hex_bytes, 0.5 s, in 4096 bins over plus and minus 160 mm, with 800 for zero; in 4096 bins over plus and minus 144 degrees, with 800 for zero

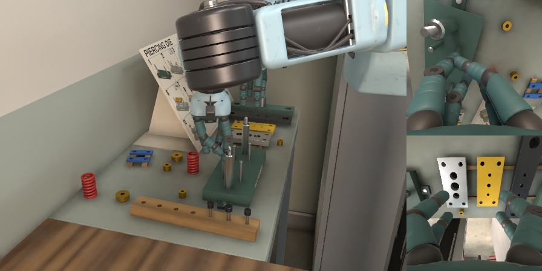R 136 338 1029, 0 100 0, 29 0 96, 69, tips 19 -43 131, 19 43 131, -19 43 131, -19 -43 131. L 15 366 763, 1 100 0, -100 1 3, 0, tips 19 -21 124, 19 -28 139, -19 -10 139, -19 10 140. Base. Camera 1273, 0 40 92, 100 1 0

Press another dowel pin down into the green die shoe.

8008008008008008006078008008008008008008008008008008008007FA7FC82F800800800FFF8007F97ED8007F480E800800800800800800800800800
